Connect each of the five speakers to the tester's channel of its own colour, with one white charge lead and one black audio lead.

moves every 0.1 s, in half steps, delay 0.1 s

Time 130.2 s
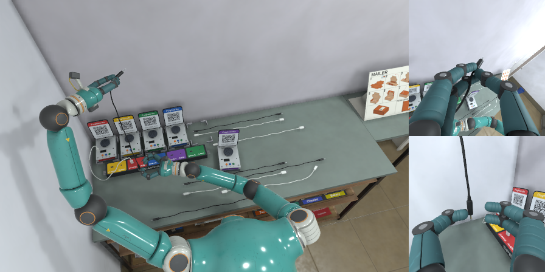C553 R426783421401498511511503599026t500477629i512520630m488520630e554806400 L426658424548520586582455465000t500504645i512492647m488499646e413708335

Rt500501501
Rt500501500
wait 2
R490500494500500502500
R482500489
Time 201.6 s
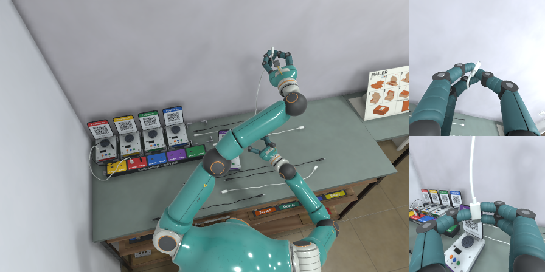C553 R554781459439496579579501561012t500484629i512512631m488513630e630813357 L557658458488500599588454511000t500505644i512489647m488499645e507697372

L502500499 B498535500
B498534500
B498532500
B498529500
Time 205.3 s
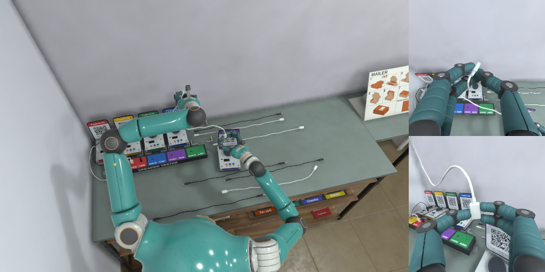C553 R522780462439496579579501561012t500483629i512512631m488512630e598813360 L474721467474546585596513523000t500504644i512489647m488500644e419702394

R424454492502498482500 L425574511468506518500
R407468490502496476500 L424580514467508519500
R400476488503496473500 L424576514468510518500
R399488487502494471500 L424574514468510518500
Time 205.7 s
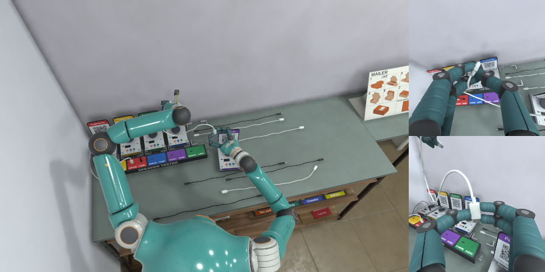C553 R507770460438502578578491562012t500483629i512512631m488512630e588810371 L457739469470560574594532512000t500505644i512489647m488500644e408707395

R399494487501492470500 L425574511468510516500
R400502488501492470500 L425576511467510515500
R400506489504492471500 L424576514467512515500e467526497
R400508489504490471500 L422576514469514514500
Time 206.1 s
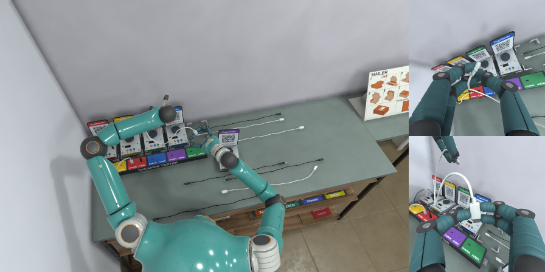C553 R485769458436515575571473566012t500483629i512512631m488512630e576803383 L440756472467573560590544495000t500505644i512489647m488500644e398714395

R400512489502490471500 L423574512468514512500
R400514489502490471500 L423574512467514510500
R401518488504488471500 L426576513467516510500
R401520488503486473500 L426578513467516510500
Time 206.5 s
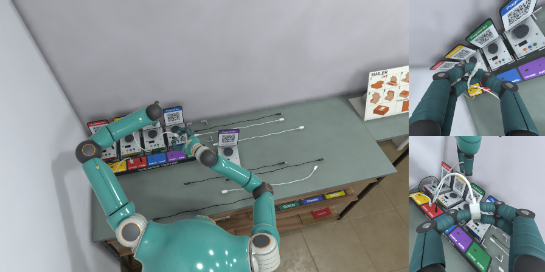C553 R462772455435527571558457569012t500483629i512512631m488512630e561793392 L423773474466583544584548474000t500505644i512489647m488500644e392721395

R403524487503486473500 L423576512467516508500
R404528489503486473500e421462511 L423576512468518506500
R404532489503486473500 L425578511468518506500
R406538488503484473500 L425578511467518504500
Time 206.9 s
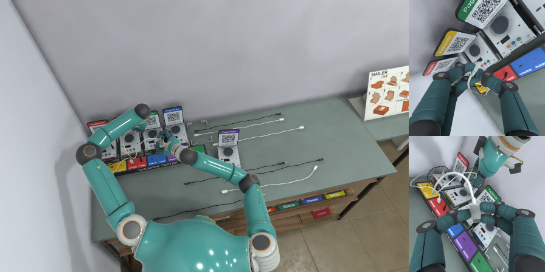C553 R438779452435541564538444574012t500483629i512512631m488512630e540782397 L405792477466590525575543450000t500505644i512489647m488500644e389731398

R410542489504484475500 L426578513467518504500
R415552489504482475500 L428580512473516502500
R424562490502482476500 L431582511478514500500
R446560492501490485500 L445570508487510500500e511538517
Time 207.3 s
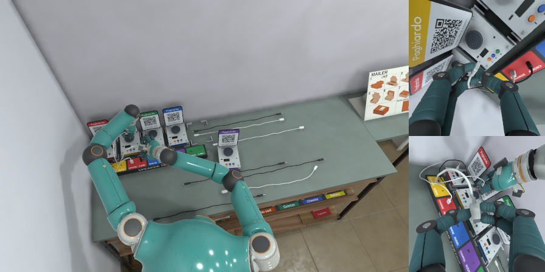C553 R418790450436552557517437576012t500483629i512512631m488512630e523775394 L388810479466594509567530433000t500505644i512489647m488500644e391742404

R471550496500496496500 L463552505496504501500
R491530499 L482528503
hold
R500502500
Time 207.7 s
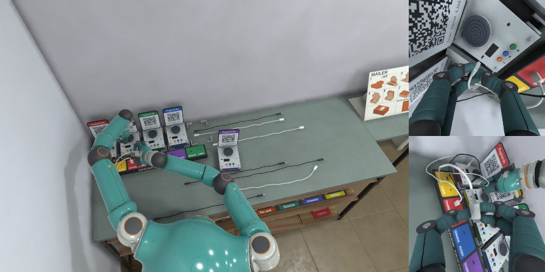C553 R412799449437554555511436576012t500483629i512512631m488512630e519776392 L381820480466594506565528430000t500505644i512489647m488500644e392746405

hold
L500502500
L499512498
L498524494502498499500
L498528494
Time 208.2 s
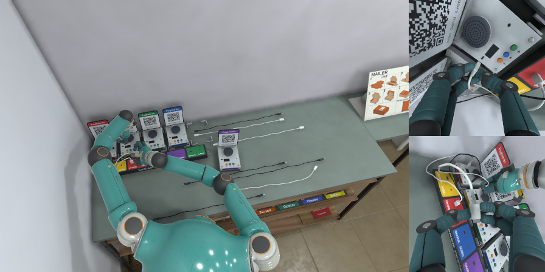C553 R412799449437554555511436576012t500483629i512512631m488512630e519777392 L381822480466594506565528430000t500505644i512489647m488500644e391746405

L499522498500498500500
L502514499
L500508500
L500504500
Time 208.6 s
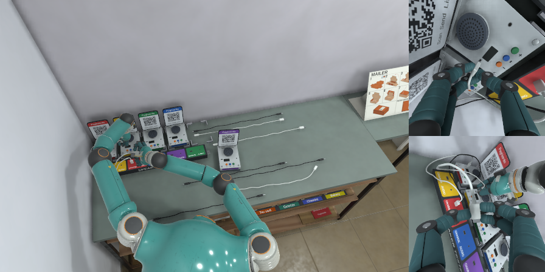C553 R412799449437554555511436576012t500483629i512512631m488512630e519777392 L381826479466594506566528431000t500505644i512489647m488500644e392748405

L500502500
hold
hold
L497506499
L495510498
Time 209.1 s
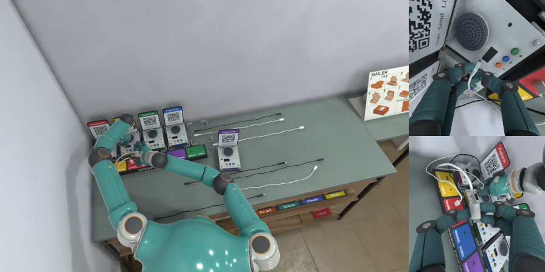C553 R412799449437554555511436576012t500483629i512512631m488512630e519776392 L381826479466594506566528431000t500505644i512489647m488500644e392748405

L495510498
L497508499
L498510501t500486493i500515494m500506497
L498514501t500483491i500517493m500509496
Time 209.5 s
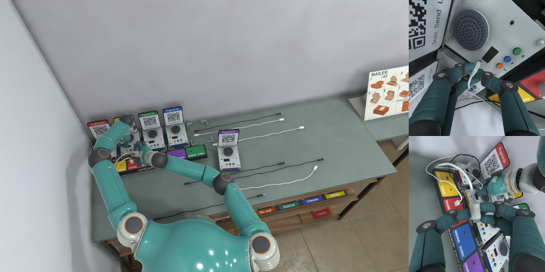C553 R412799449437554555511436576012t500483629i512512631m488512630e519776392 L380828479466594506566528431000t500505644i512489647m488500644e391749405

L497514499t500481489i500520491m500511494
Lt500479487i500522490m500513493
Lt500477485i500525488m500515491
Lt500474482i500527486m500517489
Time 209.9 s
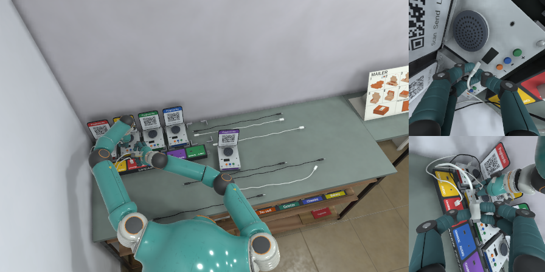C553 R412799449437554555512436576012t500483629i512512631m488512630e519777392 L381828479466594507566529431000t500503644i512489647m488500644e392750405

Lt500475483m500517490
L499512496
L499516496m500516491
L499518496
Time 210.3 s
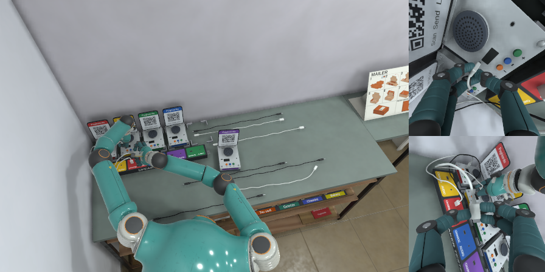C553 R412799449437554555511436576012t500483629i512512631m488512630e519777392 L381829479466594507566529431000t500503643i512489647m488501643e391750405

L499520496497500499500
L499518496
hold
hold
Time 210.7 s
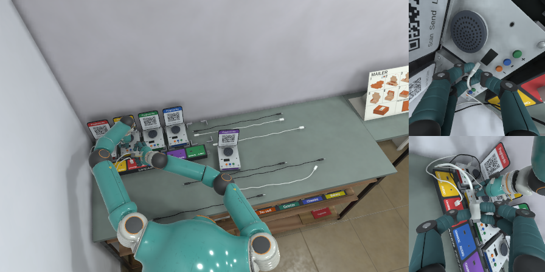C553 R412799449437554555511436576012t500483629i512512631m488512630e519777392 L381830479467594507566529431000t500502643i512488647m488501643e391750405

L498516494
hold
hold
hold
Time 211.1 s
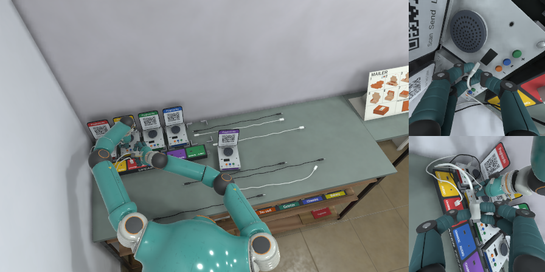C553 R412799449437554555512436576012t500483629i512512631m488512630e519777392 L381830479467594507566529431000t500502643i512488647m488501643e391750405

L499510496
L499504498
L499498498
L500494500
hold
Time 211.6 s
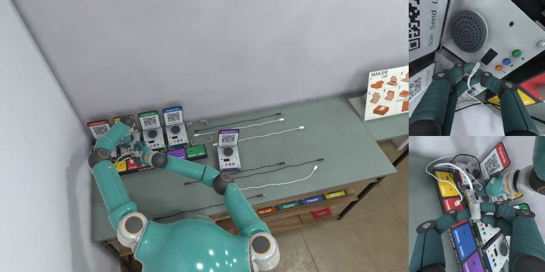C553 R412799449437554555511436576012t500483629i512512631m488512630e519777392 L381829479467594507566528431000t500503643i512488647m488502643e391750405

hold
hold
hold
L502504499
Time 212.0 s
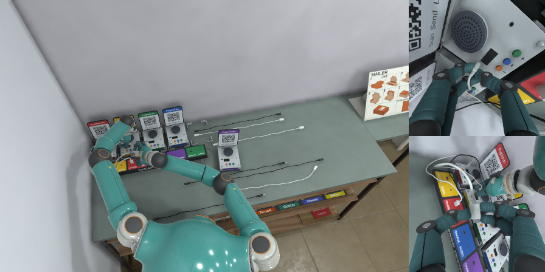C553 R412799449437554555511436576012t500483629i512512631m488512630e519776392 L381829479467594506566528431000t500503643i512489647m488502643e391750405

L502508499i500526487m500515491
Lt500485490i500519491m500507495
Lt500503499i500504497m500491501
L500506500t500517502i500493499m500480503
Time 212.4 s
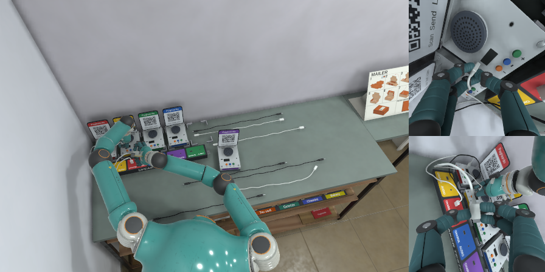C553 R412799449437554555511436576012t500483629i512512631m488512630e519776392 L381829479467594506566528431000t500503643i512488647m488501644e391750405

Lt500519502i500491499m500479503
Lt500519503i500490501m500483503
Lt500508501i500494501m500492501
Lt500501500i500498500m500498500
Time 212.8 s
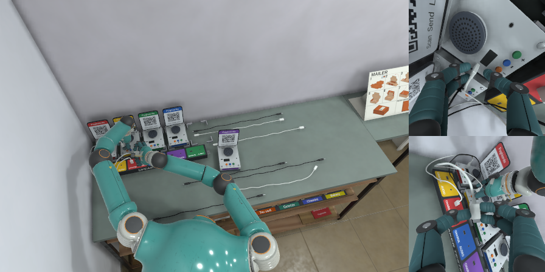C553 R412799449437554555511436576012t500483629i512512631m488512630e519777392 L381830479467594506566528431024t500521645i512480646m488481646e392750406

hold
Lt500499500i500501500
hold
L500500500
hold
R503500501 L500498500
R504496505 L500484500
R507490508 L503466501
R509484512 L510454505
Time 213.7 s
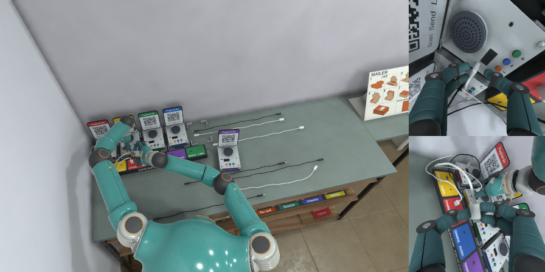C553 R413798450437554555511436576012t500483629i512512631m488512630e519776392 L381827479467594506566528431024t500521645i512480647m488480646e391748405

R511482513 L519450510
R512482515e505496502 L525454516
R512482515 L530456518t500497500i500503500m500503500
R511482513 L528448517t500493498i500506499m500505499
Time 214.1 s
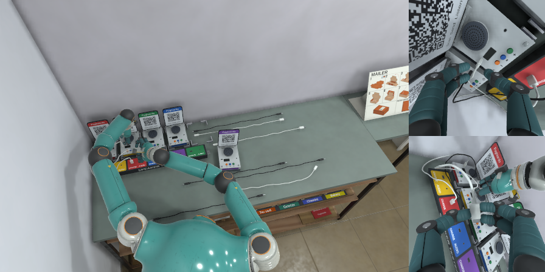C553 R415794453437554555511436576012t500483629i512512631m488512630e521774393 L385817481467594506566528430024t500521645i512480647m488480646e395745406

R512480515 L525440514502498499500t500497500i500503500m500503500
R512480515502500499500 L517438506504492488500t500492497i500507498m500506498
R512482515 L510442498504486477500t500485494i500513496m500512496
R509482514 L507446495505482473500t500502501i500499501m500499501
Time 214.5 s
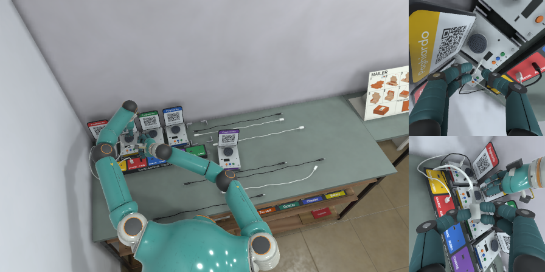C553 R418790456437554556511436576012t500483629i512512631m488512630e522772394 L390806484470595507569526433015t500516644i512484646m488484646e397741407

R510482515 L509448495506480470500
R512480515 L511450494504480471500i500492502
R514480514 L512450493502480471500
R514482514 L514452493501480470500
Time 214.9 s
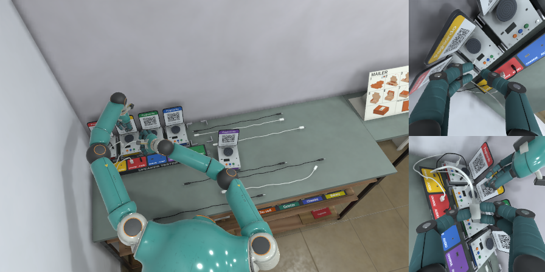C553 R420786459437554556511435575012t500483629i512512631m488512630e523769395 L392794483491599508582512444015t500517645i512485647m488484646e393738404

R512482515 L516452492501480470500i500499500
R510480515 L516454492500478470500
R512480515 L516454492498478471500
R512482515 L518454491495480470500
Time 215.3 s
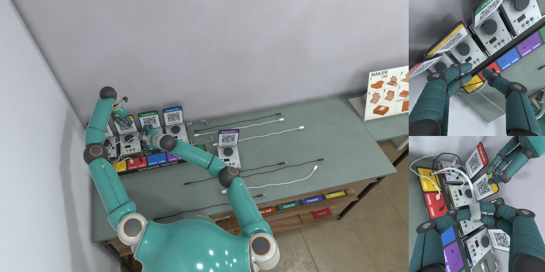C553 R423782462437554556511435575012t500483629i512512631m488512630e524767396 L396783481512599509590492458017t500518645i512483646m488483647e392736402

R512482515 L522454490495482470500
R512480515 L522456490495482470500
R512482515 L521458488493480471500
R512482515 L523460487491480471500
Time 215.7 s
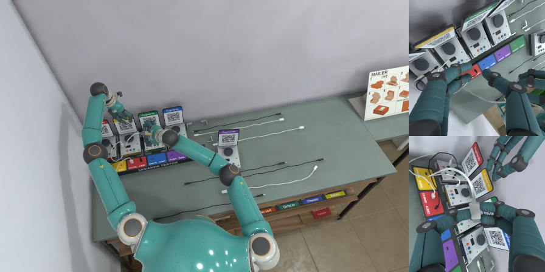C553 R426777465437554556511435575012t500483629i512512631m488512630e525764396 L401773479533594509591470472017t500518645i512483646m488483647e392734402

R512480515 L525460486491482469500
R512480515 L527460486491484469500
R512482515 L528464483489484470500
R512482515 L531468480489484470500e473492480
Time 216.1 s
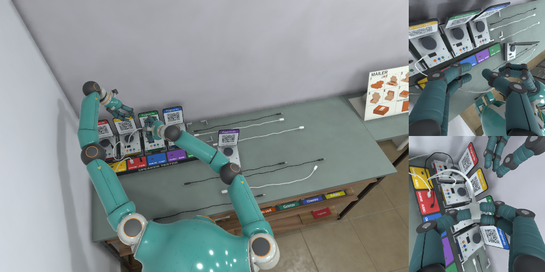C553 R428773468437554556512435575012t500483629i512512631m488512630e526761396 L407763476553585509585449487017t500518645i512483646m488483647e390734400

R512482515e498490501 L533472479487484471500e466496472
R508484510500500500500e497496503 L531482475490490480500
R508504510e500506504 L528506477494496489500
R501480504502500499500 L516488485
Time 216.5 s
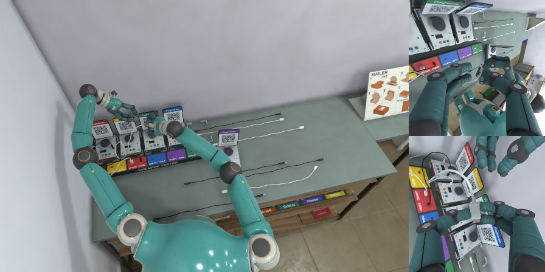C553 R431771471437554555511436576012t500483630i512512631m488512630e525760396 L414759471567574507574433501018t500518645i512483646m488483647e384734395

hold
hold
R501502502
hold
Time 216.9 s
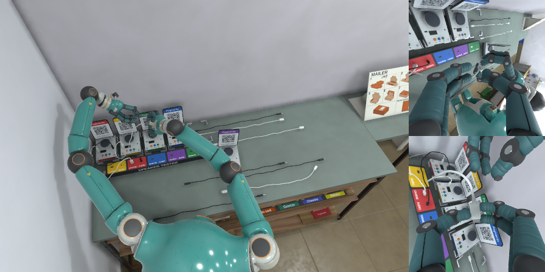C553 R431769472437554556511435575012t500483630i512512631m488512630e525758396 L416757469569572508572431502018t500518645i512483646m488483647e381733392

L500500500
hold
hold
hold
Le505488496
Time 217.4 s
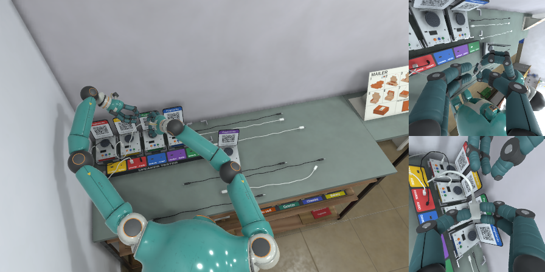C553 R431769472437554556511435575012t500483630i512512631m488512630e525758396 L416757469569572508572431501018t500518645i512483646m488483647e381733392

Le507476497
hold
Le506484498
L500500500e509476495
